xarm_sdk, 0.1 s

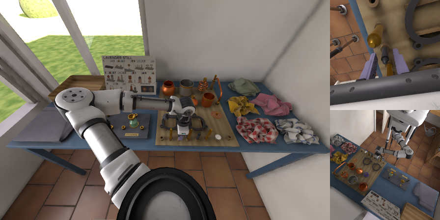R 567 -74 66, 0 0 -100, 100 0 0, 36. Base. Camera 249 2 612, 68 2 -74, 3 -100 0
arm.set_servo_cartesian([567.4, -74.2, 66.0, -179.8, -0.3, 90.2])
arm.set_gripper_position(276)
base.move(0.0, 0.0, 0.0)

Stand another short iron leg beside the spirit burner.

arm.set_servo_cartesian([567.6, -74.1, 66.4, -179.8, -0.3, 90.3])
arm.set_gripper_position(0)
base.move(-0.1, -0.2, 0.0)
